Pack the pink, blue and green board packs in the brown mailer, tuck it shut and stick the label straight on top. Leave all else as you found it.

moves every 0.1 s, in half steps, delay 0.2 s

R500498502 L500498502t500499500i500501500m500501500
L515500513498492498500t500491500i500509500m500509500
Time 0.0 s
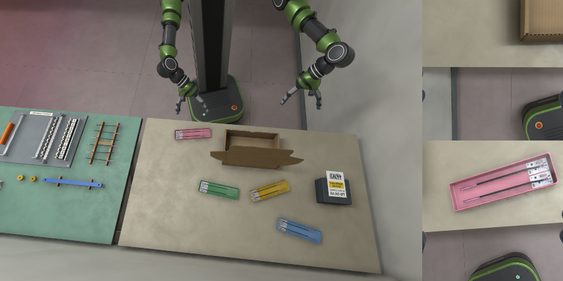C569 R474718377510590458401514507126t500425646i512574647m488574647e453642483 L596691372508595469402513516126t500575645i512426647m488426647e574636466

L543504530493482495500t500488500i500512500m500512500
R498500502 L577510553489464491500t500489500i500511500m500511500
L605512570483448486500t500489500i500511500m500511500
L620516581480436482500t500489500i500511500m500511500
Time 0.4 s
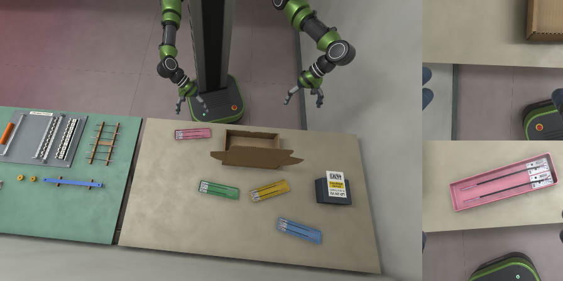C569 R474718377510590458401514507126t500425646i512574647m488574647e453642483 L601692376512594468401515507109t500564646i512437647m488437647e573638470

L625516585478430480500t500497500i500502500m500502500
L627516584476428478500t500487501i500510501m500510501
L631516586476428478500t500498500i500500499m500500499
L620514579480438480500t500488500i500510500m500510500
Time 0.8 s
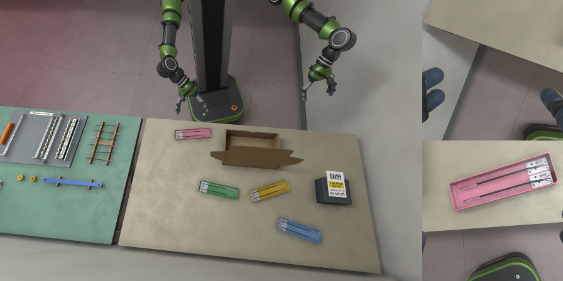C569 R474718377510590458401514507126t500425646i512574647m488574647e453642483 L620695387531589466406523473094t500556646i512445647m488445647e571641481

L601512567485450485500t500502499i500500499m500500499
L569508546489468489500t500492499i500507500m500507500
L539504524t500504500i500498500m500498500
Lt500504500
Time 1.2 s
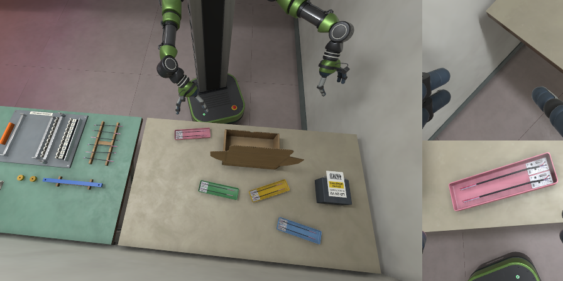C569 R474718377510590458401514507126t500425646i512574647m488574647e453642483 L641697401551581471425526439080t500548646i512451647m488451647e566642491

hold
hold
L498498502
hold
hold
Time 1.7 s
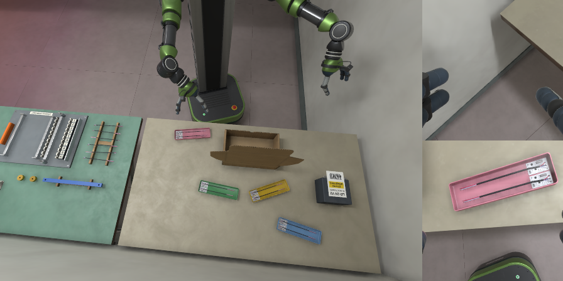C569 R474718377510590458401514507126t500425646i512574647m488574647e453642483 L643697402553579471427526437085t500552646i512450647m488450647e566642491

L498498504
hold
hold
L498498502
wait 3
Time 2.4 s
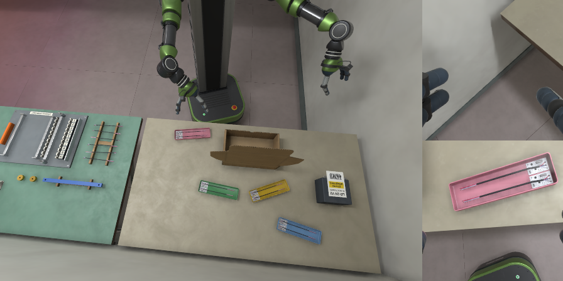C569 R474718377510590458401514507126t500425646i512574647m488574647e453642483 L643697402554579471427526437085t500552646i512450647m488450647e566642491

B503504495
B507509488
B512515480
B517521472
B522528464
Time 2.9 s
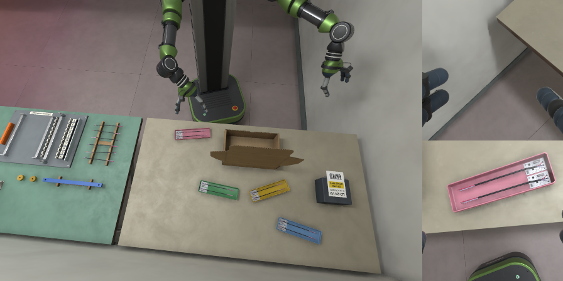C569 R473718376509590457402514510126t500425646i512574647m488574647e457642483 L642697396553579469425527439085t500552646i512450647m488450647e569642488

B526533457
B530537451
B534541445
B537545439
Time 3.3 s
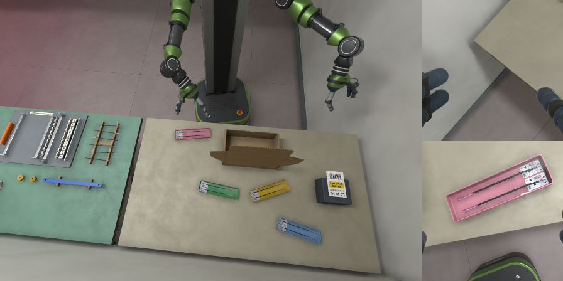C569 R474718374504590457403514520126t500425646i512574647m488574647e466642482 L644697376549579464419526448085t500552646i512450647m488450647e579642477

B541548434
B543550430
B545552428
B546554426
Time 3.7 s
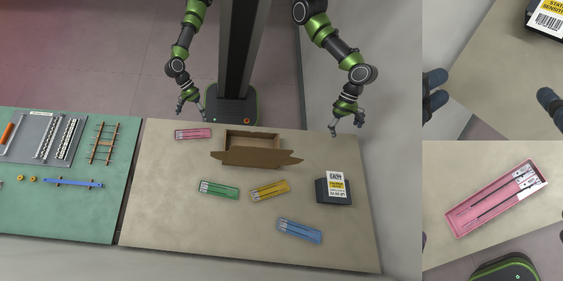C569 R473718370496590456408514538126t500425646i512574647m488574647e485642477 L641697340542579456411526463085t500552646i512450647m488450647e595642453

B547555425
B547555424
B547555425
B546554427
